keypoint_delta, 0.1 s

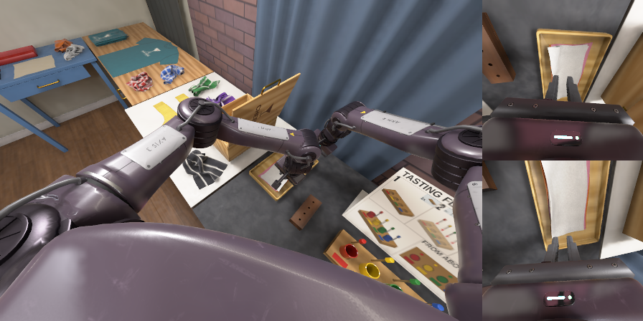R 325 622 450, -13 98 16, -63 -20 75, 16. L 186 622 333, 4 95 31, -64 -21 74, 16. Base. Camera 754, 0 84 55, 100 0 0

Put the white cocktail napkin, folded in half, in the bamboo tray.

R497500499522507468481493529 L495499497474493529525509469 B500500500
